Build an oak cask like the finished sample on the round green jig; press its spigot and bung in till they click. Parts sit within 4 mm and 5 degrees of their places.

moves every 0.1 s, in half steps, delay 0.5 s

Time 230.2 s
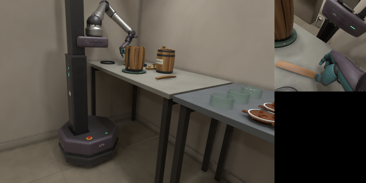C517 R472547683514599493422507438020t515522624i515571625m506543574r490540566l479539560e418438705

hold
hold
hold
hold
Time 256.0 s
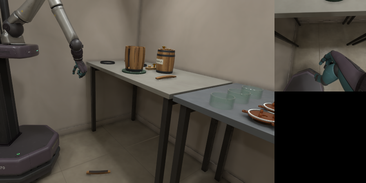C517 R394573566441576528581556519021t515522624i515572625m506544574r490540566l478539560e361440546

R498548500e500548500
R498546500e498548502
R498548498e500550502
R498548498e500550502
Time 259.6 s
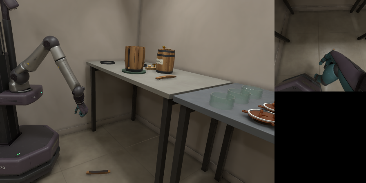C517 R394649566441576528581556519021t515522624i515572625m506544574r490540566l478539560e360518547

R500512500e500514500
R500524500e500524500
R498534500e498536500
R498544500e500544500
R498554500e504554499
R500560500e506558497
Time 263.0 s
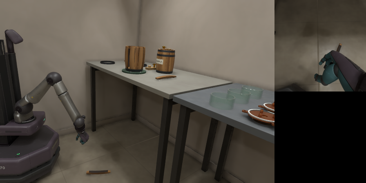C517 R394708566442576528581555519021t515522624i515572625m506544574r490540566l478539560e360577547

R553546469483564476500
R559552463475574475500i501500500
R564554462471578476500
R563556464468578480500
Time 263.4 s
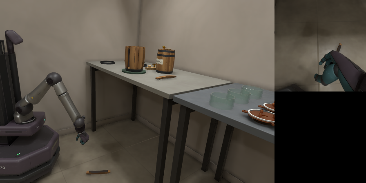C517 R395709566443577529582555517022t515521624i515573625m506544574r490540566l478539560e360577547

R563556466468576484500
R552544475471562490500
R535534482478546495500
R530522488482532496500e493582707
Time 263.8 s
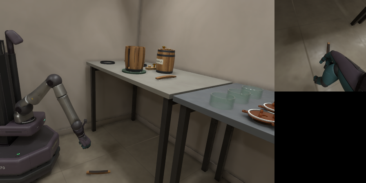C517 R404717561465586537588544481031t515515624i515579625m506544574r490540566l478539560e362580544

R530516490487528494500e478602697
R531512494487526494500e466616681
R529514494486526496500e460628652
R534522488484534498500e455656631
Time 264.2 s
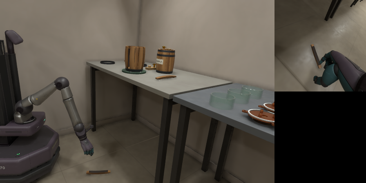C517 R415728554489595531572529436031t515515624i515578625m506544574r490540566l478539560e369589562

R541530483480542501500
R547536482476548501500
R547554482475550503500
R545576482477550503500
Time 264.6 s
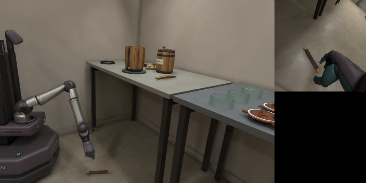C517 R421731551497597523558521421031t515515624i515578625m506544574r490540566l478539560e367605597

R530584484483538504500
R515578490490522503500
R504550497
R500524498
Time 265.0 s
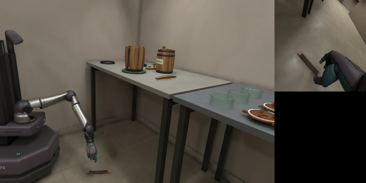C517 R428737549500599512538511408031t515515624i515578625m506544574r490540566l478539560e359635617

R500506500
hold
hold
hold
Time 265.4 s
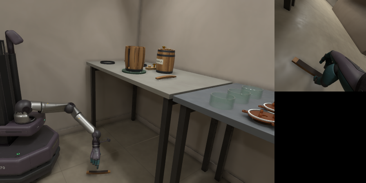C517 R434750546499600500515500401031t515515624i515578625m506544574r490540566l478539560e359659613

hold
hold
R502498500
hold
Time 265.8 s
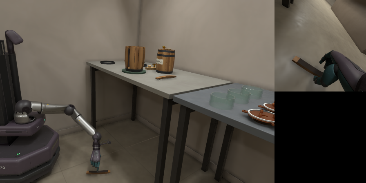C517 R434754545499600500514500401031t515515624i515578625m506544574r490540566l478539560e359662612

R502498500
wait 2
R502522498e499524490
R506546497
R505562495
R504556497500498498500
R502538498
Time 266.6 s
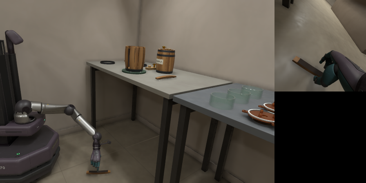C517 R434753545499600500514500401031t515515624i515578625m506544574r490540566l478539560e359662612

hold
hold
hold
R500502500t501505500i500495500e506492497
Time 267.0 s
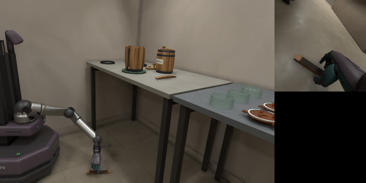C517 R435761545499600500514500401031t515515624i515578625m506544574r490540566l478539560e359667609

R500504500e509488495
Rt500505500
Rt500505500i500495500
hold
R498504502t501500500
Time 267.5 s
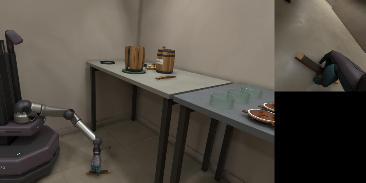C517 R436765545500600500515500401031t515515624i515578625m506544574r490540566l478539560e359670607

Ri501494500
hold
Ri500494500
Ri500493500
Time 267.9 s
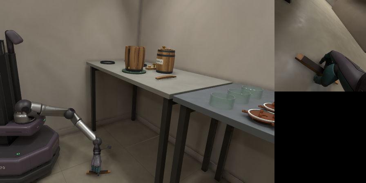C517 R436765545500600500515500401028t514517625i514577626m506543574r490540566l478539560e361668606

hold
R497502504i501492499
R497486504i501491499e505480505
R497468504e509464511
R500450502i500494500e506458517
R498444500i500495500
R496444497i500495500
R491444495i500494500
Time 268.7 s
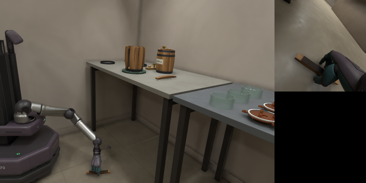C517 R436764544500600499515499401027t515516625i515574626m506543574r490540566l478539560e360668606

R481434491i500495500
R469422488i500495500
R451400477i501494500
R435384471i501494500e477404539
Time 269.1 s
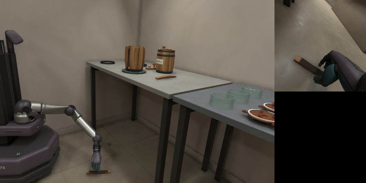C517 R435756545500600500515500401022t515517625i515564626m506543574r490540566l478539560e361662609

R426376466i501494500
R428380468t500506500i501496499
R439402474t500513498i501491496m500500498r500500498l501500498
R454428480t500508500i500498500m500501500r499500500l501500500
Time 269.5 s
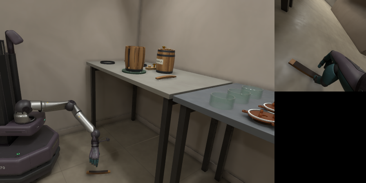C517 R431744543500600500515500401019t515517625i516558626m506543574r490540566l478539560e360652614

R473460488t500506500m500500501
R489482494t499503501m500500501r500500501l500500501
Rt500505500
Rt500506500
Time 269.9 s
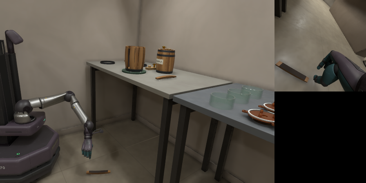C517 R419722538500600500515500401013t515519625i517551625m506543574r490540566l478539560e356633620

Rt500507500
R502502500t499500500i499507501
R509516505t499486500i498524500
R519534509t500485500
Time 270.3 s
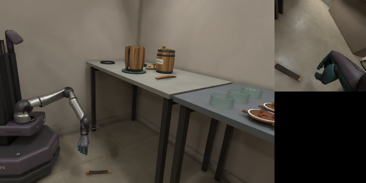C517 R414715536500600500515500401004t515528624i517551625m506544575r490540566l479539560e354624621

R529548512
R531554512
R532554514
R530554514
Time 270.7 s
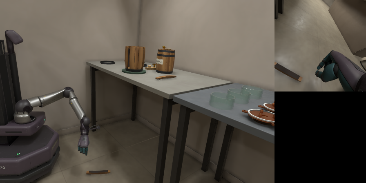C517 R415716536500600500515500401001t515533624i516554626m506544574r490540566l479539560e354624621

R530554514e509556491
R531556512
R532556514
R532554514
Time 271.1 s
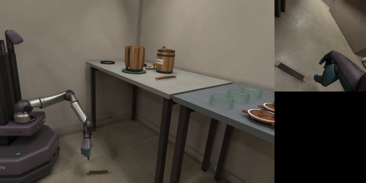C517 R419724538500600500515500401025t515519624i515574625m506544574r490540566l479539560e356631620

R532554514
R533554512
R530554514
R531556512
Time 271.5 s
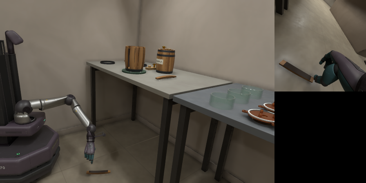C517 R425734540500600500515500401026t515519624i515575625m506544574r490540566l479539560e358641618

R523566509
R517574506
R508576503
R504566503e499552474
